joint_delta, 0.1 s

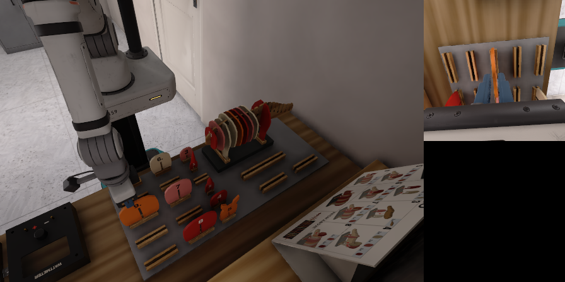R joints 15 36 122 0 22 76, 483 -115 911, 0 0 -100, -100 1 0, 12. Torso joints 591. Base. Camera 853 -107 1495, -55 38 -74, 55 84 3

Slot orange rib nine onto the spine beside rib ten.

R500502500500498500500 B500500500
